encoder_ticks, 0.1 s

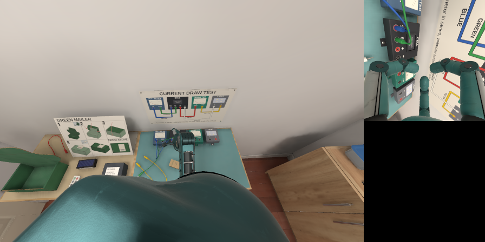R joints -33 0 119 15 -106 21, 418 250 156, 65 43 -63, 69 1 72, 24, tips 0 -21 136, 18 10 136, -17 10 136. Torso joints 762. Base. Head 31 54. Camera 92 38 847, 50 30 -81, 52 -85 0
1676,2050,3401,2214,845,2282,24,0,-21,136,18,10,136,-17,10,136,762,0,0,2048,2406,2667

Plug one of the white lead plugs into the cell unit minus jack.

1676,2037,3408,2270,880,2472,25,0,-21,136,19,10,137,-18,10,137,762,0,0,2048,2405,2667
